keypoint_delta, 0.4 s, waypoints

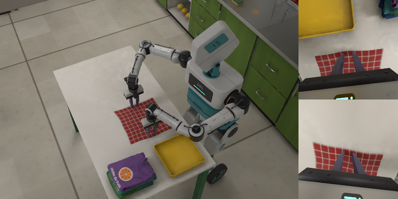R -115 1734 1388, 1 100 0, 89 -1 45, 32. L 5 1729 1147, 0 100 0, -89 0 -45, 33. Base. Camera 2557, 0 77 64, 100 1 0

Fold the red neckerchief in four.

R506509503498499501499500499 L498512504503501503496501497 B500500500
